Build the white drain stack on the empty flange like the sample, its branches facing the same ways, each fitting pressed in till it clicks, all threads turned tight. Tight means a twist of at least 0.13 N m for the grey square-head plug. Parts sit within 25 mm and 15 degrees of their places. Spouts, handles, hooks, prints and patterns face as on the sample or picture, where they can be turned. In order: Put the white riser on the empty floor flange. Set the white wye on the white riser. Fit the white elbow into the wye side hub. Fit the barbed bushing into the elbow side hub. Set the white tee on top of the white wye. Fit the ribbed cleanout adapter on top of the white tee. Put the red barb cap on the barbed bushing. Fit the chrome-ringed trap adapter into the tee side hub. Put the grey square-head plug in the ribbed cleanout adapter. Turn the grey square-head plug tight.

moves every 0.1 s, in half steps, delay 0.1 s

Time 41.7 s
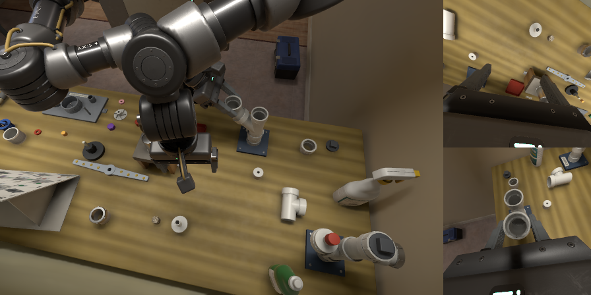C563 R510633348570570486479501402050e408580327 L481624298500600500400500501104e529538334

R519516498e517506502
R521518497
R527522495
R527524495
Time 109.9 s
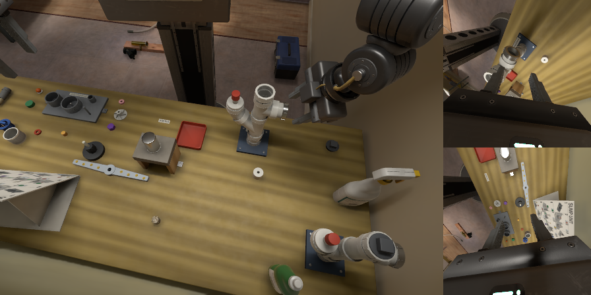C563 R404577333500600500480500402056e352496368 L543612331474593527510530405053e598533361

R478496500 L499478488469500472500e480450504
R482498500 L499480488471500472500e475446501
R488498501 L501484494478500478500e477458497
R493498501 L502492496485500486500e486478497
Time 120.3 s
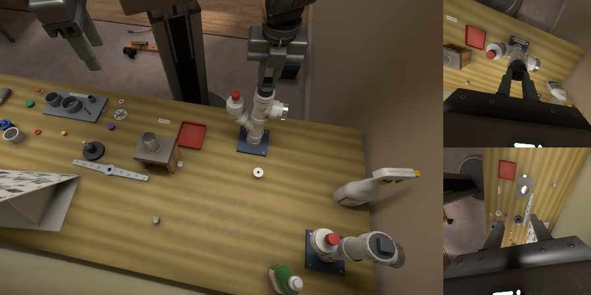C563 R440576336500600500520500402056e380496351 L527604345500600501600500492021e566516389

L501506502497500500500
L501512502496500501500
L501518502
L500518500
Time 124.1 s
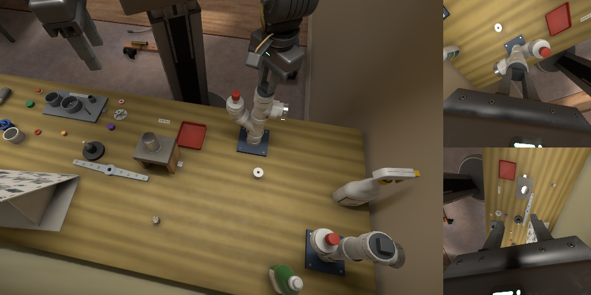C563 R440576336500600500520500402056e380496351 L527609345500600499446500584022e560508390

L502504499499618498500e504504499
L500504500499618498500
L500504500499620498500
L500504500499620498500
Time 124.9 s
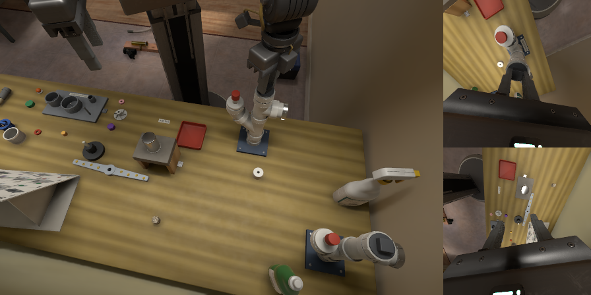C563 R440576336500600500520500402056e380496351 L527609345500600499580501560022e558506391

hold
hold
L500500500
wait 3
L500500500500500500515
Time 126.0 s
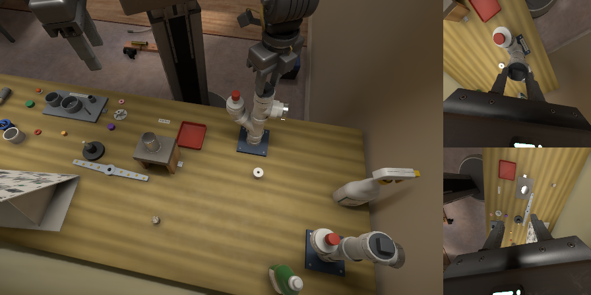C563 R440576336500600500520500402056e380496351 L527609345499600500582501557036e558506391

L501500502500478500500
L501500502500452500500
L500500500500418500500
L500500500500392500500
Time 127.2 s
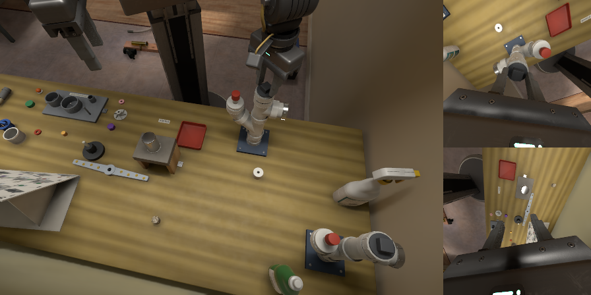C563 R440576336500600500520500402056e380496351 L527609345500600499430500571036e565515389

L500500500501378502500
L501500502501378502500
L500500500500376500500
L500500500500378500500
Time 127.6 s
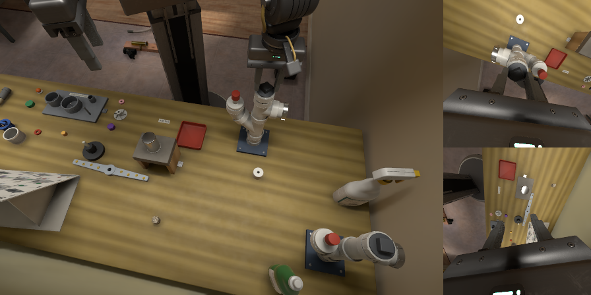C563 R441576336500600500520500402056e380496351 L527609345499600499400499496036e568519388

L500500500500378500500e502504499
L500500500501378502500e498494501
L498498501501378502500
L498500501501376502500e500500500
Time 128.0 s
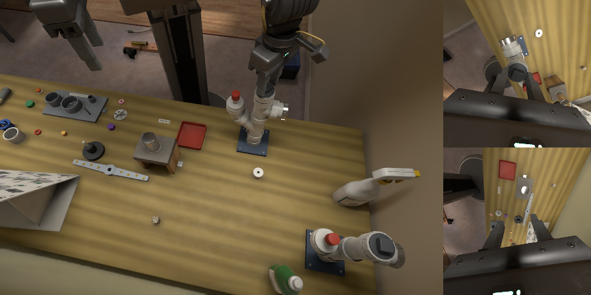C563 R441576336500600500520500402056e380496351 L527609345500600499435499424036e569521387

L500500500500376500500e498498501
L500500500500378500500
L501500502501380502500e500498500
L500500500500396503500
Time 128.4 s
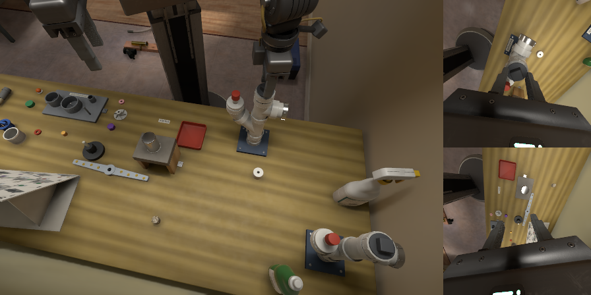C563 R441576336500600500520500402056e380496351 L527609345500600499513499401036e569521387

L500500500500436500500e497492503
hold
hold
hold
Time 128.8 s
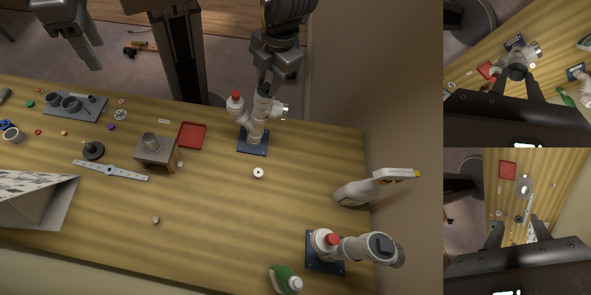C563 R441576336500600500520500402056e380496351 L527610345500600499558499418036e568521387

L501498502500500500482
hold
hold
L500500500
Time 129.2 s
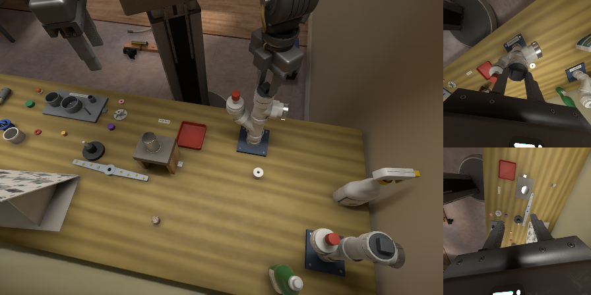C563 R441576336500600500520500402056e380496351 L527609345500600499558499418034e569520387

hold
hold
L500500500500504500500
L500500500500536500500
L500500500500578500500
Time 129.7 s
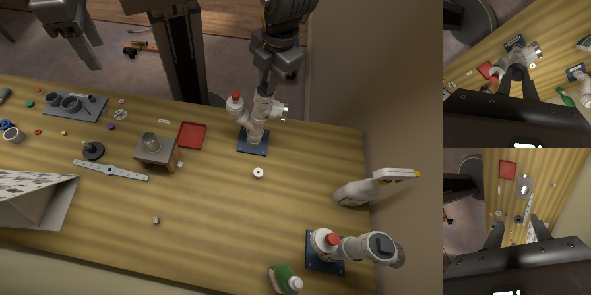C563 R441576336500600500520500402056e380496351 L527609345500600499557499418022e569520387

L500500500500606500500
L500500500499614498500e488478505
L500500500499616498500
L500500500499616498500
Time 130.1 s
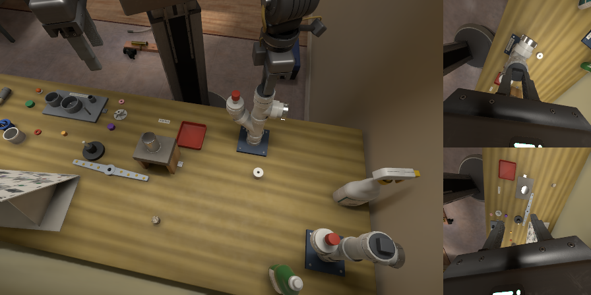C563 R441576336500600500520500402056e380496351 L527609345499600499500499400022e567518388

L500500500499616498500e485478505
L500500500499616498500
L500500500499616498500
L500500500499616498500
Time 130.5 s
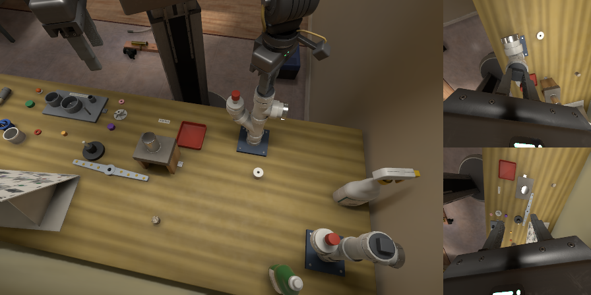C563 R441576336500600500520500402056e380496350 L527609345499600499436499423022e565514389

L500500500499616498500e482478507
L500500500499616498500
L500500500497616500500
L500500500497616500500e497494503
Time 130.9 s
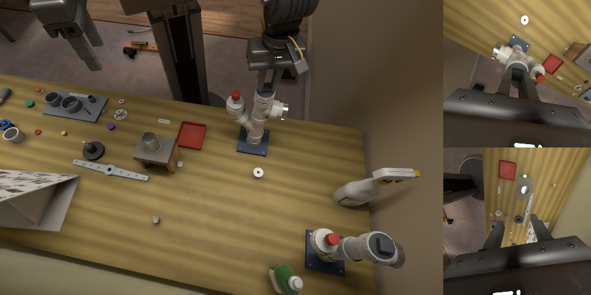C563 R441576336500600500520500402056e380496351 L527609345500600500400500501022e561510390

L501500502499616498500
L501500502499616498500e503502500
L501500502499614498500
L500500500499616498500
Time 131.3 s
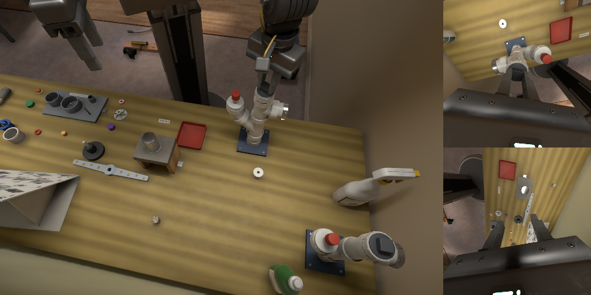C563 R441576336500600500520500402056e380496351 L527609345500600499423500564022e561509390

L502500499499616498500e502502499
L502500499499618498500
L502500499499616498500e506506498
L500500500499616498500
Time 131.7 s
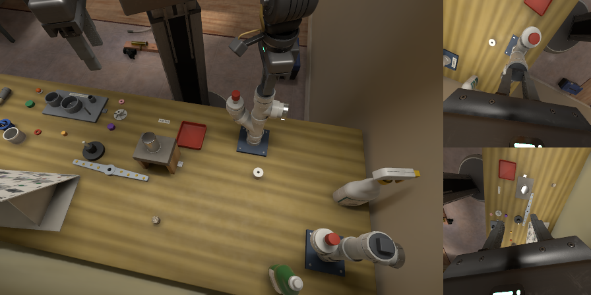C563 R440576336500600500520500402056e380496351 L527610345499600499500501600022e561509390

L500500500499614498500
L500500500499612498500
L502500499499582498500
L502500499499540498500
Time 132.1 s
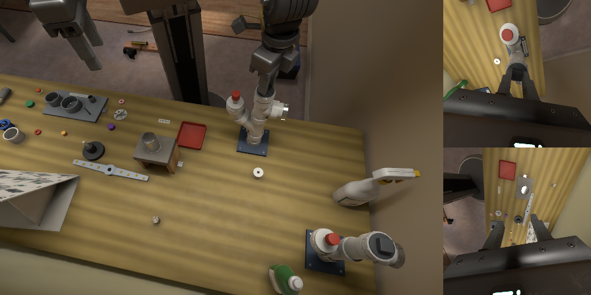C563 R440576336500600500520500402056e380496351 L527610345499600500571501571022e559507391

hold
hold
L502500499498498501515
hold
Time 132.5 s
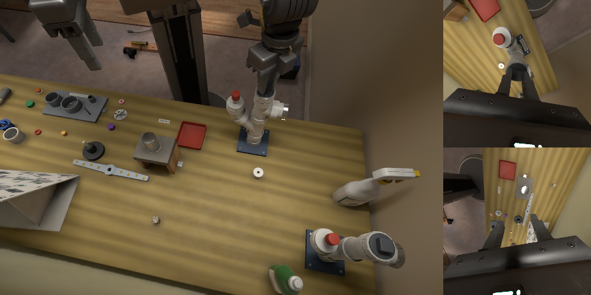C563 R440576336500600500520500402056e380496351 L527610345500600500582501557022e558507391

L500500500
hold
hold
L500500500499488498500
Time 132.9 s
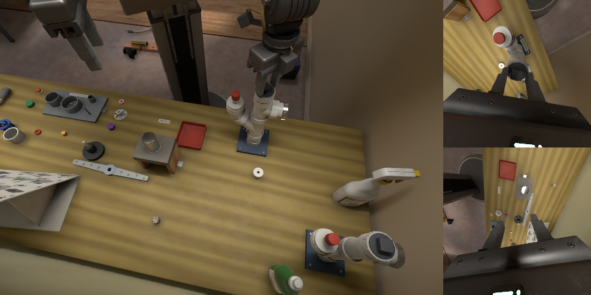C563 R441576336500600500520500402056e380496351 L527610345499600499581501558037e559507391

L500500500500470500500
L501500502500436500500
L501500502501404502500
L498500501501384502500
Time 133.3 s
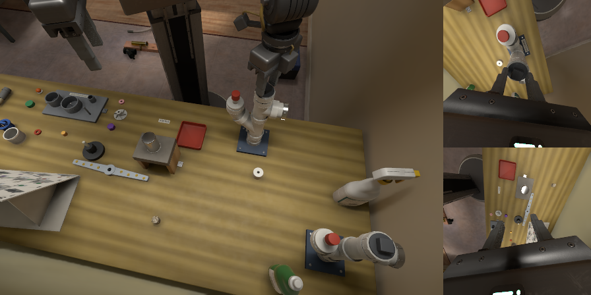C563 R440576336500600500520500402056e380496351 L527610345499600499568501573037e560508391

L500500500501378502500
L500500500501376502500
L500500500500378500500
L500500500500378500500e512516495
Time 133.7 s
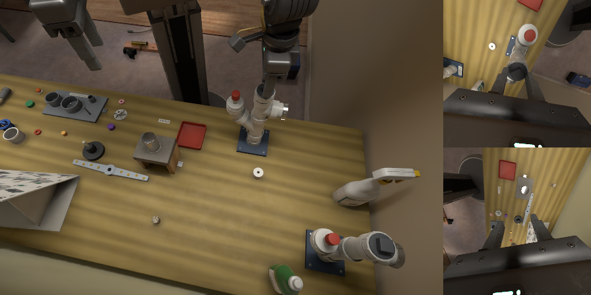C563 R440576336500600500520500402056e380496351 L527610345499600499494501600037e564512389

L500500500500378500500
L500500500501378502500
L500500500501378502500
L500500500501378502500
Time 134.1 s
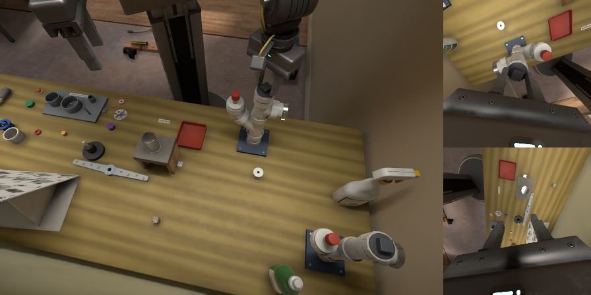C563 R440576336500600500520500402056e380496350 L527610345500600499423500563037e566516388

L498500501500378500500e509516498
L500500503500376500500
L501500502500378500500
L500498500500378503500e504504499
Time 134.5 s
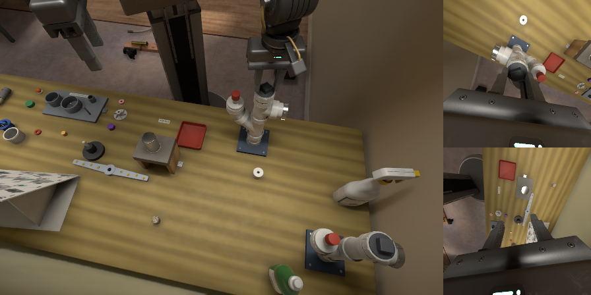C563 R441576336500600500520500402056e380496351 L527610345500600499400500496037e568520387

L500500500501378502500e498494501
L500500500501378502500
L498500501501376502500e497498500
L500500500500376500500
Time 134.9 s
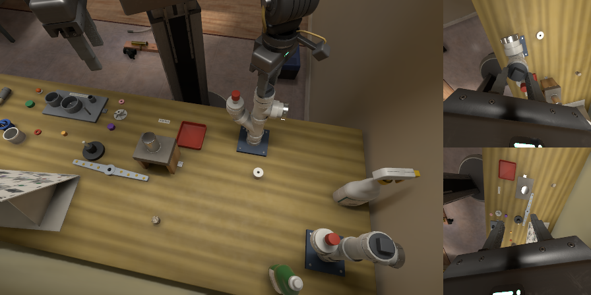C563 R441576336500600500520500402056e380496351 L527610345499600499443499418037e569521387

L500500500500378500500e499502498
L501500502501376502500e498498501
L500498500501380502500
L498500501501416502500
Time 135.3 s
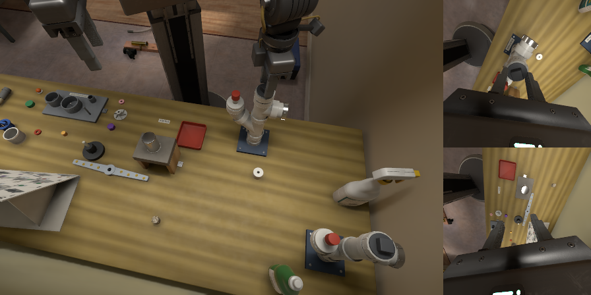C563 R440576336500600500520500402056e380496351 L527610345500600499524499403037e569521387

L500500500500458500500
L500500500
hold
hold
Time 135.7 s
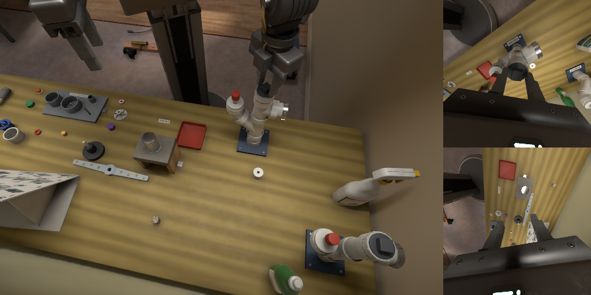C563 R441576336500600500520500402056e380496351 L527610345500600499558499419037e569522387

L500500500500502500482
hold
hold
hold
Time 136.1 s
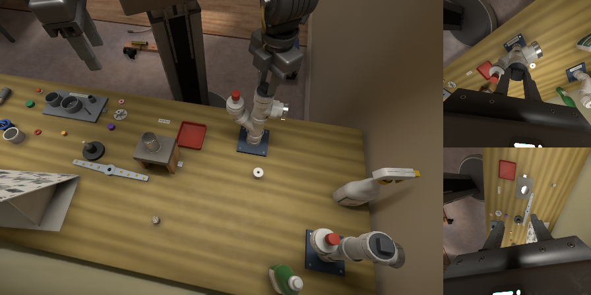C563 R440576336500600500520500402056e380496351 L527610345500600499558499418022e569522387

hold
hold
L500500500500516500500
L500500500500556500500e495484504
L500500500500594500500
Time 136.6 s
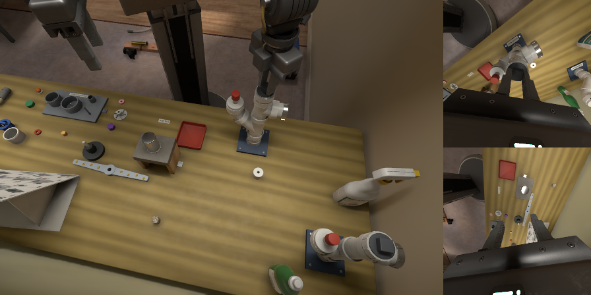C563 R441576336500600500520500402056e380496351 L527610345500600499552499414022e569522387

L500500500499612498500
L500500500499616498500
L501500502499616498500e488478508
L501500502499604498500
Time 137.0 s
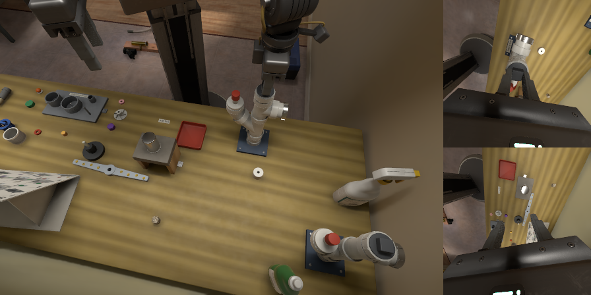C563 R440576336500600500520500402056e380496350 L527610345499600499480499402022e568519388

L500500500499578498500
L500500500499554498500
L500500500499542498500
L500500500499538498500
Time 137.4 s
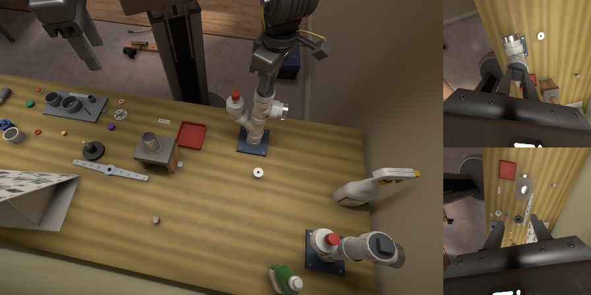C563 R440576336500600500520500402056e380496351 L527610345499600499435499424022e566516389

L500500500499538498500
L500500500499548498500
L500500500499576498500e490484503
L500500500499600498500
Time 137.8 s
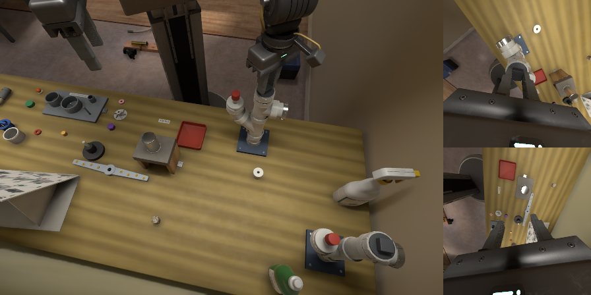C563 R441576336500600500520500402056e380496351 L527610345500600499415499447022e565515389

L500500500499612498500e484476506
L500500500499616498500
L500500500499614498500
L500500500500616500500
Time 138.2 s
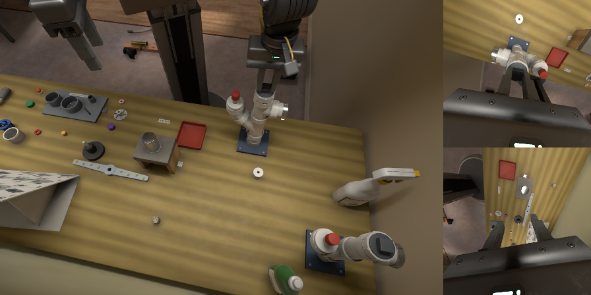C563 R441576336500600500520500402056e380496350 L527610345500600499401500510022e562510390

L502500499500616500500e497494503
L500500500499616498500
L500500500499616498500e506504500
L500500500499616498500
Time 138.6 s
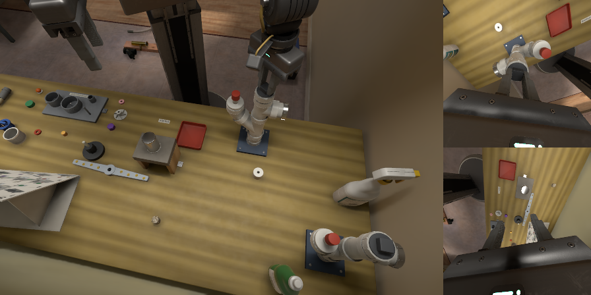C563 R441576336500600500520500402056e380496350 L527610345500600499444500583022e560509390

L500500500499616498500e507506499
L500500500499604498500
L500500500499578498500
L500500500500554500500
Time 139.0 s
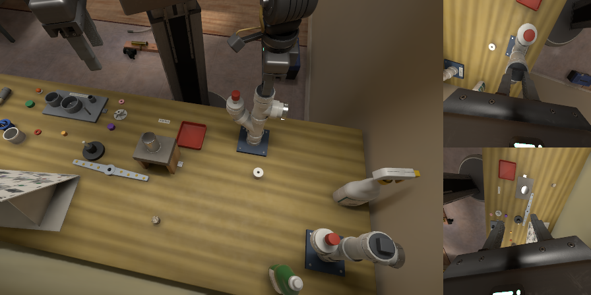C563 R441576336500600500520500402056e380496351 L527610345500600499514501599022e561509390

L500500500500542500500
L500500500500538500500
L500500500499538498500
L500500500497550500500
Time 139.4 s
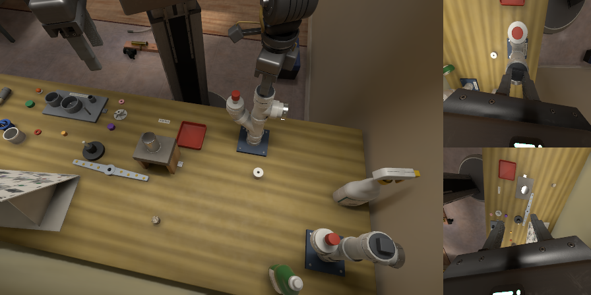C563 R441576336500600500520500402056e380496350 L527610345500600500542501591022e560508390

L500500500500576500500
L500500500500584500500
L500500500500556500500
hold
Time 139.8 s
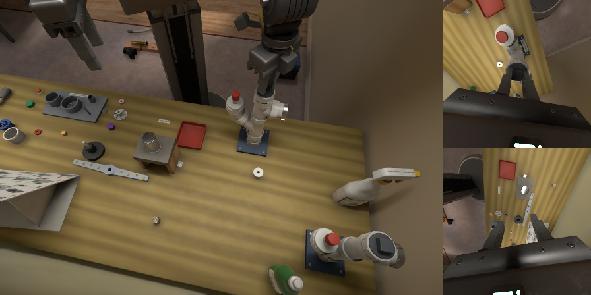C563 R441576336500600500520500402056e380496350 L527610345499600499579501561022e558506391

hold
hold
L500500500500500500515
hold
hold
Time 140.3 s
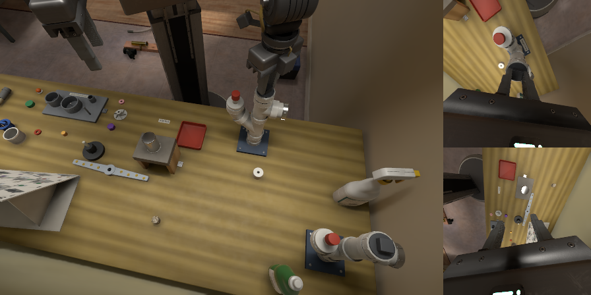C563 R441576336500600500520500402056e380496350 L527610345499600499581501558025e558506391

hold
L501500502500494500500
L501498502500480500500
L500498500500454500500
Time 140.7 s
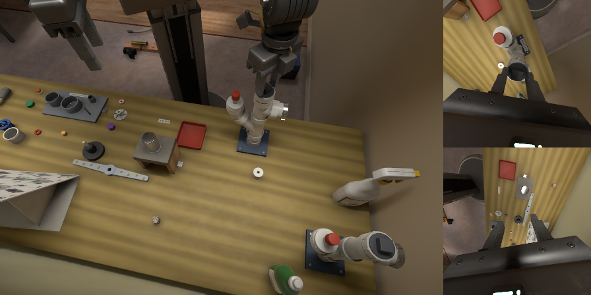C563 R440576336500600500520500402056e380496351 L527610345499600500580501560037e558506391

L500498500500420500500
L500500500498392501500
L500500500498380501500
L500500500501376502500e515518495
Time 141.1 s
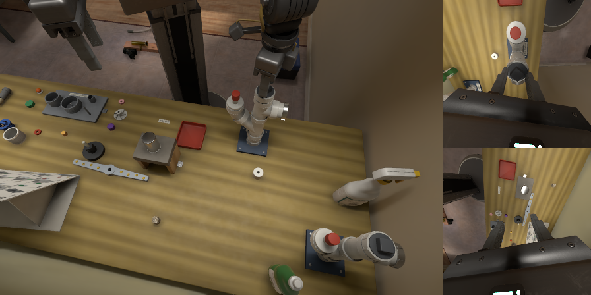C563 R440576336500600500520500402056e380496351 L527610345500600499535501594037e560508390

L500500500501378502500
L500500500501378502500
L500500500500378500500
L500500500501378502500
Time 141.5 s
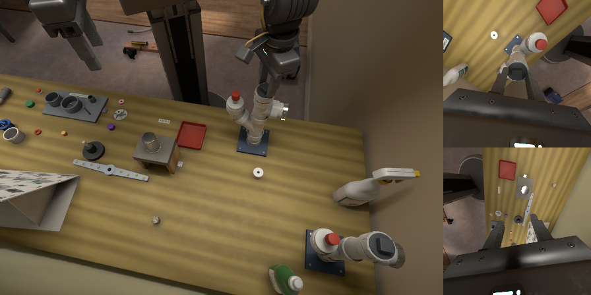C563 R440576336500600500520500402056e380496351 L527610345499600499454501589037e564512389

L500500500501376502500e512518495
L501500502500376500500
L498500501500378500500
L498500501500378500500
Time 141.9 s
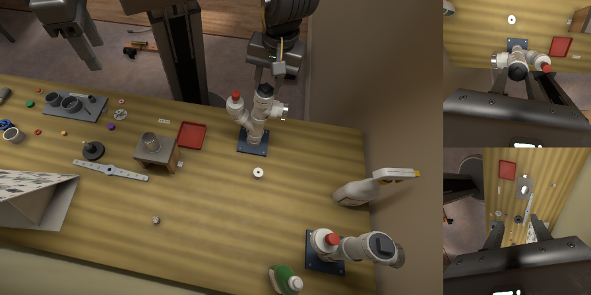C563 R441576336500600500520500402056e380496351 L527610345500600499403500526037e566516388

L500500500501378502500
L503500500501378502500e510516497
L501502502501378502500
L498500501500378500500e500500500
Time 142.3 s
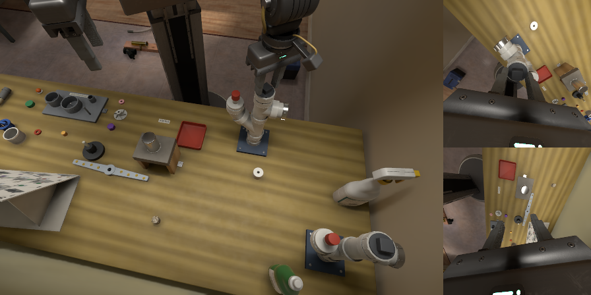C563 R441576336500600500520500402056e380496351 L527610345499600499416499446037e569521387

L498500501500378500500e497498500
L499498498500378500500
L500500500501376502500e500500500
L500500500501378502500e498498501
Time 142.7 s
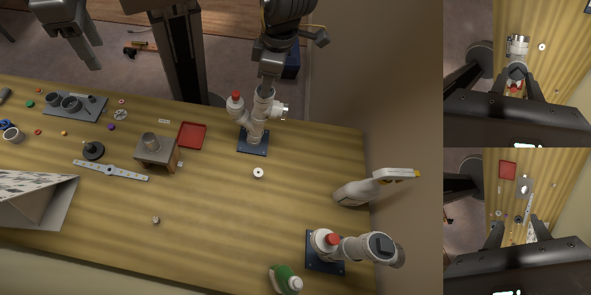C563 R440576336500600500520500402056e380496351 L527610345500600499483499402037e569522387

L501500502501378502500e501498502
L500500503501396502500e498494501
L500500500500436500500
hold
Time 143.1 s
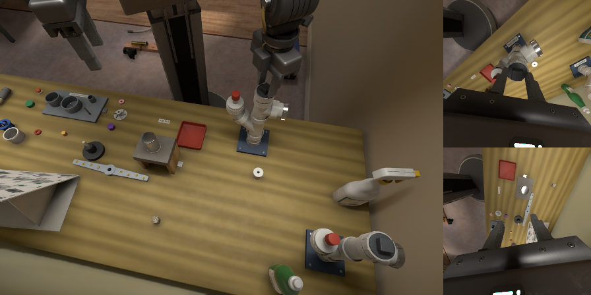C563 R441576336500600500520500402056e380496351 L527610345499600499555500416037e569521387

hold
hold
L500500500500500500482
hold
hold
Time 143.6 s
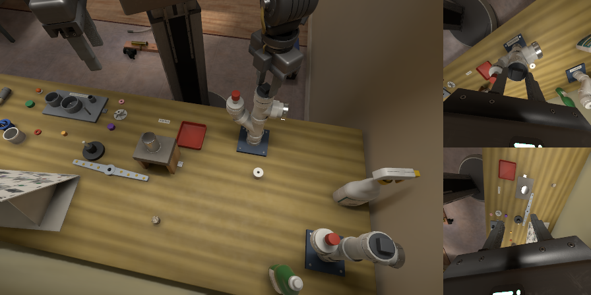C563 R441576336500600500520500402056e380496350 L527610345500600499558499419037e568520387

hold
hold
hold
L501498502498504501500
L501498502500536500500
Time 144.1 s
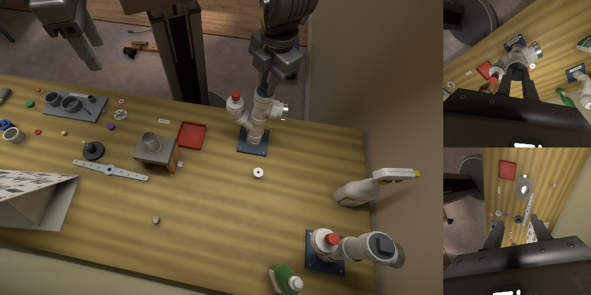C563 R441576336500600500520500402056e380496350 L527610345500600499558499419022e568520387

L500500500500578500500e494484505
L500500500499606498500
L498500501499612498500
L500500500499592498500
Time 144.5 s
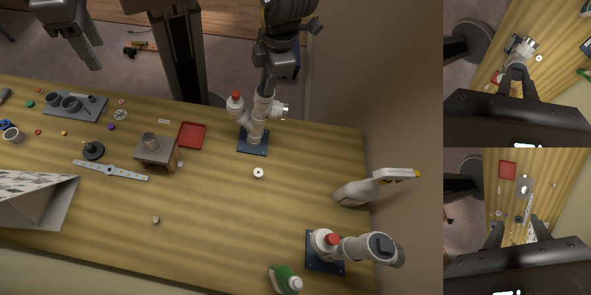C563 R440576336500600500520500402056e380496350 L527610345500600499510499400022e567518388

L500498500500564500500
L500498500500544500500e493488504
L500498500499538498500
L500498500499538498500
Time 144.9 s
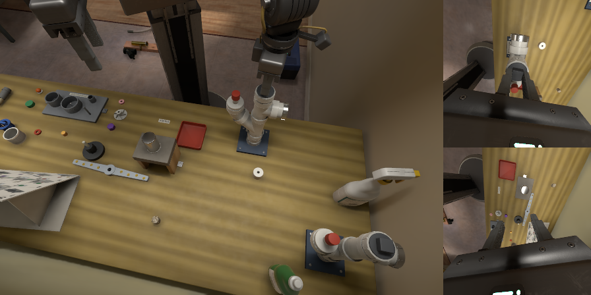C563 R441576336500600500520500402056e380496351 L527610345499600499467499406022e566516388

L500500500499540498500
L500500500500562500500
L500500500499590498500e488482505
L500500500499610498500
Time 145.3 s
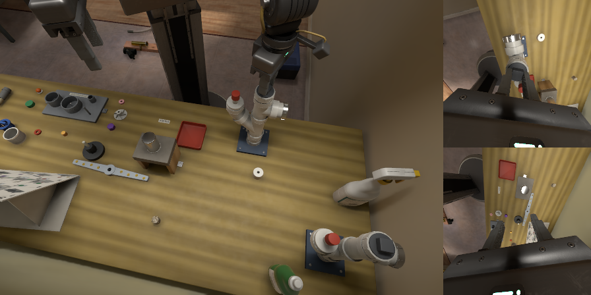C563 R441576336500600500520500402056e380496351 L527610345499600499436499424022e565515389

L501500502499614498500
L500500500499614498500e484478506
L500500500499614498500
L500500500500496500500
